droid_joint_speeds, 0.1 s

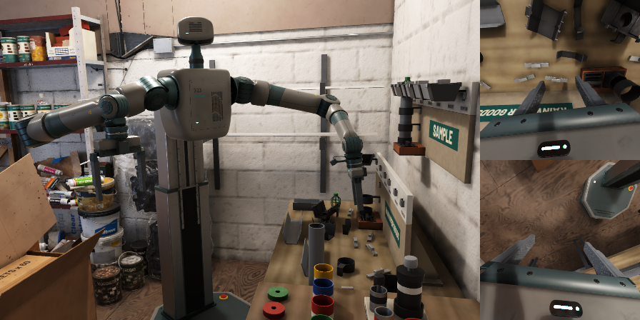R joints -30 73 36 132 82 -104 32, 339 -510 343, 0 0 -100, 0 100 0, 128. L joints 71 57 -99 95 -111 63 -95, 592 420 140, 11 5 -99, -65 76 -3, 78. Torso joints 859. Base. Camera 1427 -992 640, -73 65 -18, 67 74 -3

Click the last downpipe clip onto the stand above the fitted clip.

[0.00, 0.00, 0.01, 0.00, 0.00, 0.00, 0.00, 0.00, -0.15, -0.37, 0.27, -0.21, 0.10, -0.05, 1.14, 0.39, 0.000, 0.000, 0.000, 0.00]
